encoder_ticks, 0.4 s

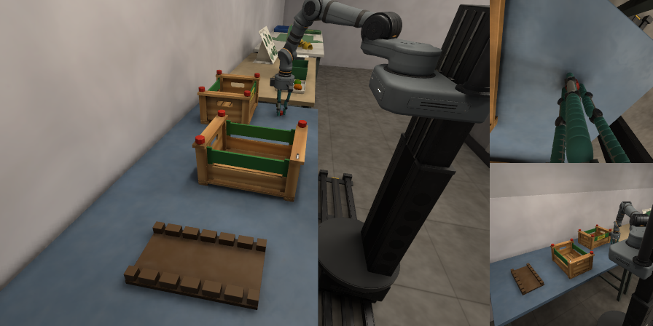R joints 53 -18 74 83 -7 26 -22, 491 -362 800, 1 -1 -100, -34 -94 0, 27. Torso joints 873. Base. Camera 396 977 1361, 17 -81 -56, -97 -23 3
2652,1841,2888,2996,1971,2342,1801,27,873,0,0,2048

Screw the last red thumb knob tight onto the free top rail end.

2704,1739,2711,3138,1962,2384,1695,0,873,0,0,2048
